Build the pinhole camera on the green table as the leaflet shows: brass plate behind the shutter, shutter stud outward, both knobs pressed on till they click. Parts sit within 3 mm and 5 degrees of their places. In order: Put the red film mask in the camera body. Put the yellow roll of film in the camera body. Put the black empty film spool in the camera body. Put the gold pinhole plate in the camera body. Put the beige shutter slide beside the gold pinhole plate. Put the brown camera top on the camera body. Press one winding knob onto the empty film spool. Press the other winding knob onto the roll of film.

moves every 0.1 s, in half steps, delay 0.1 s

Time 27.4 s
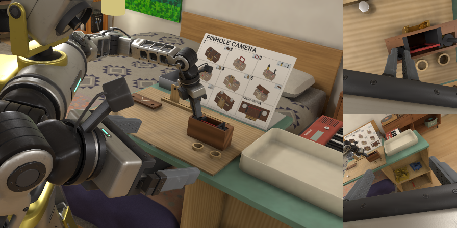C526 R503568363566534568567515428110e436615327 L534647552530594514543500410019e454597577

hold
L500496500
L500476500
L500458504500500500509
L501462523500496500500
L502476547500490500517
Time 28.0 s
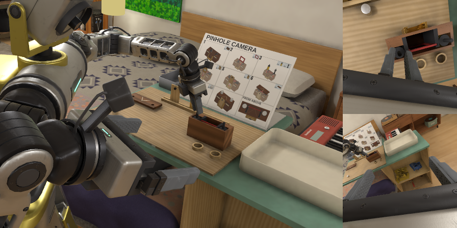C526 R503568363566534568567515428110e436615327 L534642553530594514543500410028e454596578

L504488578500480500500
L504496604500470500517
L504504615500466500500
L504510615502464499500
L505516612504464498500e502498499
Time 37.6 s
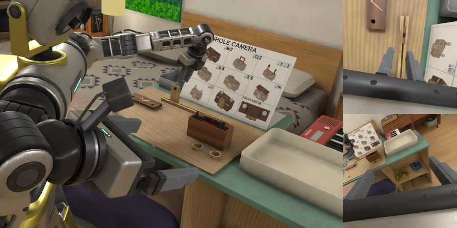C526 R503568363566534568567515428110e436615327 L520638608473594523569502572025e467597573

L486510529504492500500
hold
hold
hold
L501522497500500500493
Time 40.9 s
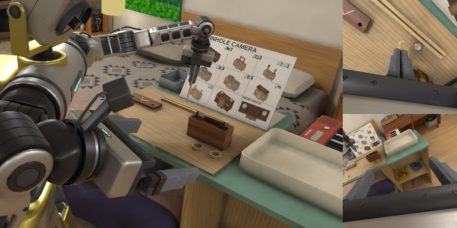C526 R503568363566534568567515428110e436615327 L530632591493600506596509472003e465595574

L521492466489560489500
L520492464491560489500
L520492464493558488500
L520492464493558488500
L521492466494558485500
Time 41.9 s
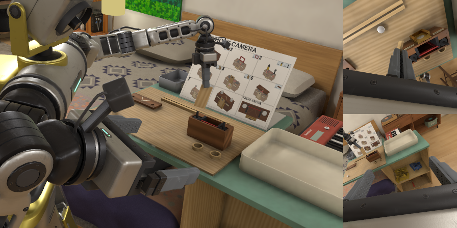C526 R503568363566534568567515428110e436615327 L541627571515598489515487402003e464595574

L520494464502558480500
L522494463504556479500
L523494462504556477500
L523496460504554479500
L522502459506542482500
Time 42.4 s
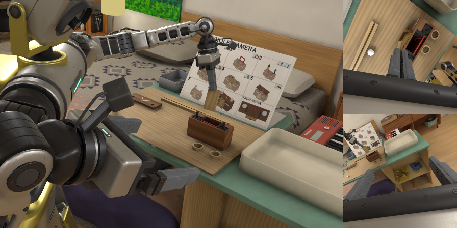C526 R503568363566534568567515428110e436615327 L547626561526595480459492409003e465597574

L520506459504528488500
L514512475501514493500
L505514491
hold
hold
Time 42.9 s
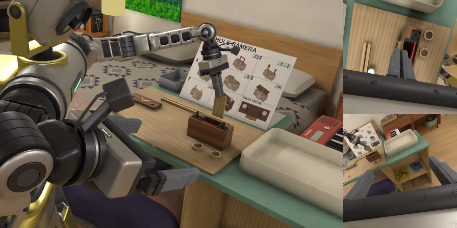C526 R503568363566534568567515428110e436615327 L551628553530592477439500421003e466599573

hold
L500502500
L500506500
L498510501
L498512501
L500510500
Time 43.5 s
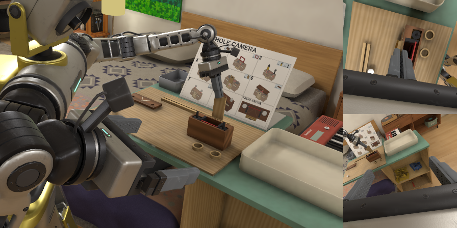C526 R503568363566534568567515428110e436615327 L551629553530592477439500421003e466599573

L500510500
L501512502
L501512502
L500512500
L499512498
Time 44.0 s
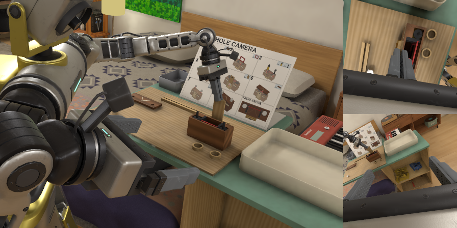C526 R503568363566534568567515428110e436615327 L551632553530592477439500421003e465600573

L500510500
L500510500
L500510500
L500506500
hold
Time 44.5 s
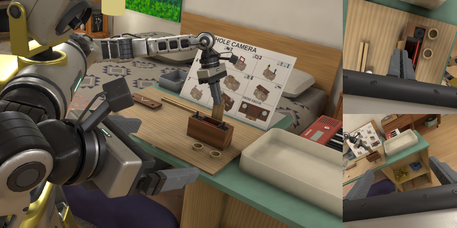C526 R503568363566534568567515428110e436615327 L551635553530592477439500421003e464601573

hold
L500520500
L500542500
L500550500
L500542500
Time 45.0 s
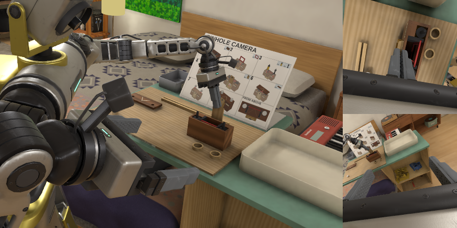C526 R503568363566534568567515428110e436615327 L551640553530592477439500421003e464602573

L500524500
hold
hold
L500500500501500502512
hold
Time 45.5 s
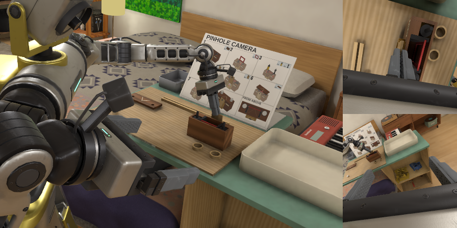C526 R503568363566534568567515428110e436615327 L551645553530592477439500421003e463603573

hold
hold
L500496500
L500478500
L497458503500498500507
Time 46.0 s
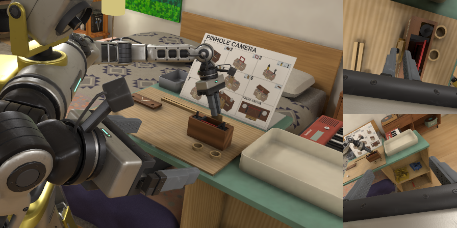C526 R503568363566534568567515428110e436615327 L551645553529593477439500421015e464603573

L480464519496492502500
L460484534493484505510
L449496545490468508500
L447502545486452512506
L450504542482446514500
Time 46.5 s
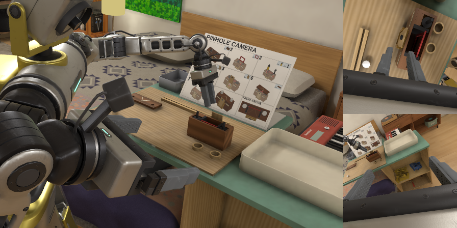C526 R503568363565534568567515428110e436615327 L544639560530593477451494413029e456598576

L454506541482444514506
L456506540482444514500
L455506538483444516506
L455506538483444516500
L455508538482444514506
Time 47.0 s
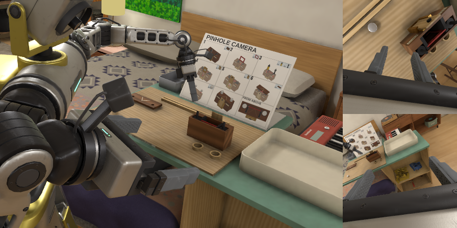C526 R503568363565534568567515428110e436615327 L531640571529593477503475403047e443589580

L456508540482442514500
L456508540482442514507
L458508539483444516500
L457508537483444516506
L455508538484444513500
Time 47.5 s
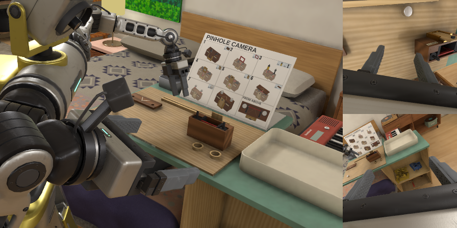C526 R503568363566534568567515428110e436615327 L519642581529593477556464425060e433578580

L456508540484444513506e476472495
L456510540483444516500e481482495
L458510539482444514505e482480494
L455510538482444514500e487478495
L455508538485444515500e487482495
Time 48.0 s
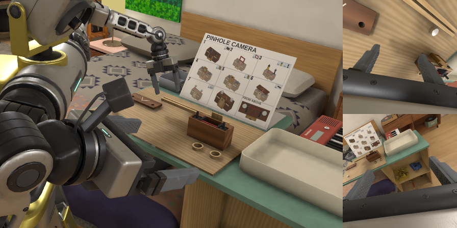C526 R503568363565534568567515428110e436615327 L507645592529593477589465472077e427570579

L455510538485444515500
L457510537484444513500
L455512538482444514500
L455512538483444516500
L458512539485444515500
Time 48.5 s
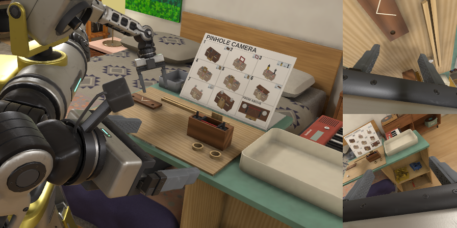C526 R503568363566534568567515428110e436615327 L494647602529593478593478528077e425566577

L457512537484444513500
L452514541484446513500
L449518545486450512500
L454522541489464509500
L464522532493480505500
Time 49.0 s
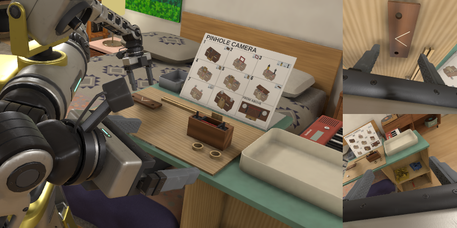C526 R503568363566534568567515428110e436615327 L482651614528593478568496573077e425565577

L479514517499492503500
L493504505
hold
hold
L502524499500502500495
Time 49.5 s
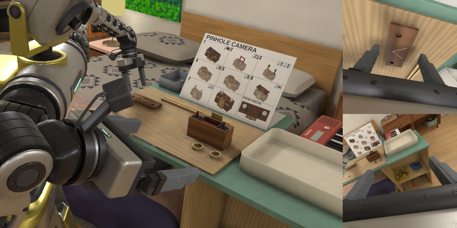C526 R503568363566534568567515428110e436615327 L476654618528594478561500579077e426567578

L502544499500502500492
L502546499
L500536500
L500524500
L500514500
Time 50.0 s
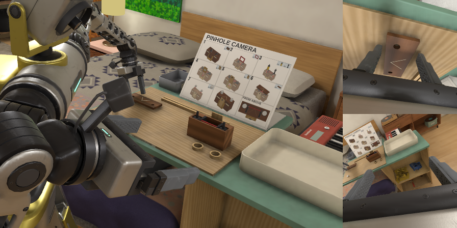C526 R503568363566534568567515428110e436615327 L477664618528594478562500579069e428573579

L500506500
hold
hold
L500500500500500500460
L500500500500500500460
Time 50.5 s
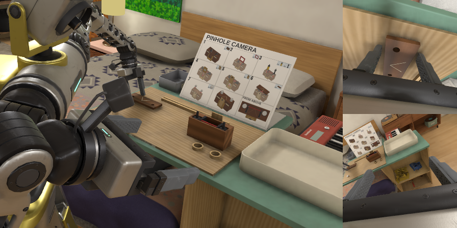C526 R503568363566534568567515428110e436615327 L477665618528594478562500579064e429574579

L500500500500500500460
L500500500500500500490
L500500500500500500490
L500500500500500500490
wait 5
L500472500
L503446497
L518442480
L538452461e484470492
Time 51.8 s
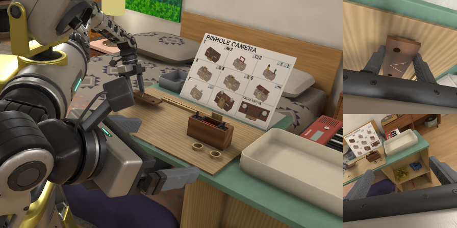C526 R503568363566534568567515427110e436615327 L477659618528594479562500579055e427570579

L558454442
L574452427
L581454417
L582454416
L584458416
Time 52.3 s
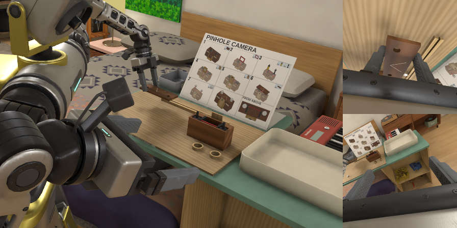C526 R503568363566534568567515427110e436615327 L493646601527594479562500579055e426561576

L584460416
L585464413
L584468416499498498500
L572476427
L559482439e534534510
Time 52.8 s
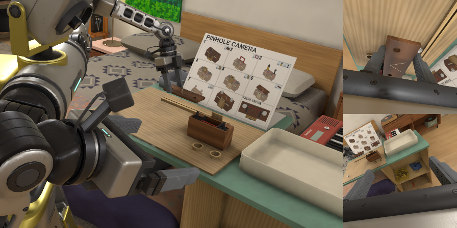C526 R503568363566534568567515427110e436615327 L516636578527594479561500579055e434561577

L555484445e537528506
L557490449e550496495
L558496446e565460480
L558502442e571452473
L549516450
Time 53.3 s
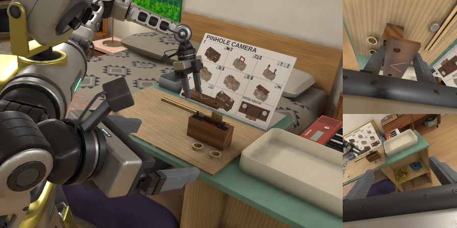C526 R503568363566534568567515427110e436615327 L532634562527594479561500579055e447562576

L536532466
L521528483
hold
L502498499499500498500
hold
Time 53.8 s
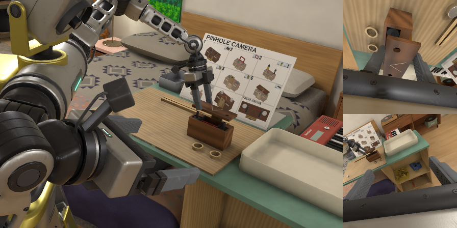C526 R503568363566534568567515427110e436615327 L540639554528594479561500579055e459558572

L500500500
L495502493
L489506485
L490508487
L494512492
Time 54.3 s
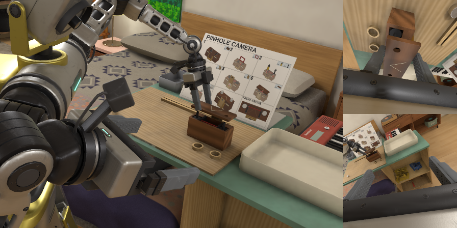C526 R503568363566534568567515428110e436615327 L539639552528593478561500579055e458558572

L498520496
L500528500
L500528500
L500522500500500500500
L500514500
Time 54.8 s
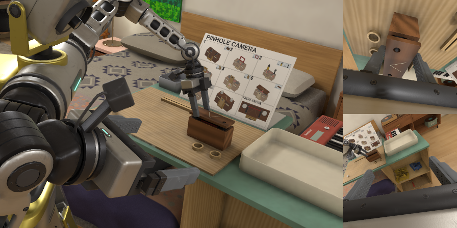C526 R503568363566534568567515427110e436615327 L538645551528594478561500579055e460559572

L500510500
L500506500
hold
hold
L500502500500500500512
hold
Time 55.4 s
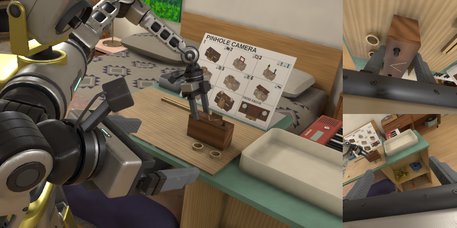C526 R502568363566534568567515428110e436615327 L538648551528594478561500579055e461560572

hold
hold
L500494500
L500472500
L493458503500500500497
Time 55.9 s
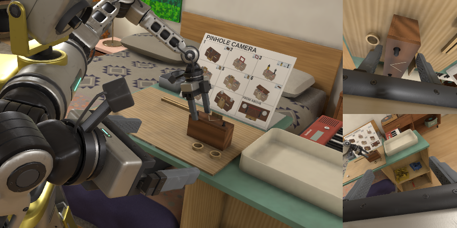C526 R503568363566534568567515427110e436615327 L538647551528594478561500579067e461559572

L470468512504504500500
L446488520509512501496e440506518
L422502530520526501500e426510520
L407510536526536500495e427496511
L399514537531544502500
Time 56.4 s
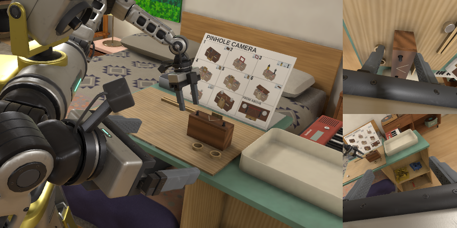C526 R503568363565534568567515428110e436615327 L524642557526595485571492570055e448559575

L396516541535548505496
L395518543535550507500
L395518543534550510495
L395520543532548510500
L395520543531548513500
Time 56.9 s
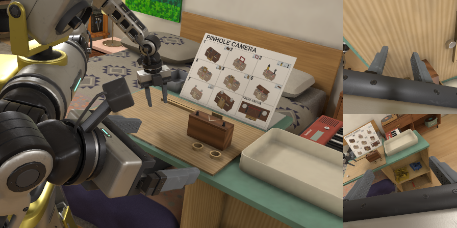C526 R503568363565534568567515428110e436615327 L496646568518598505594481527046e433546570

L396522542530548516500
L398522542529548518500
L399524539527546519500
L407526536524538516500
L427526528515524511500
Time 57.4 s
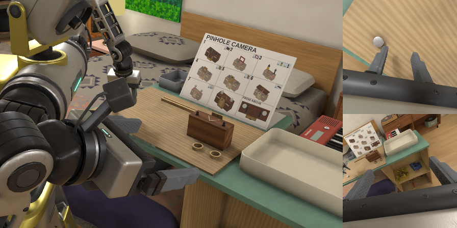C526 R503568363565534568567515428110e436615327 L468653579511596525598495479046e429536563

L451524518507512506500
L476514510503504503500
L493504505
hold
hold
L502524499500500500492e503524518
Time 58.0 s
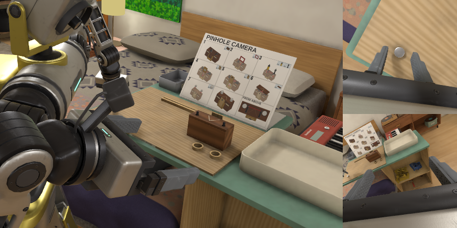C526 R503568363565534568567515428110e436615327 L459657583509595530596500471046e423539564

L502548499500500500490e503548533
L502546499
L501528502
L500512500
hold
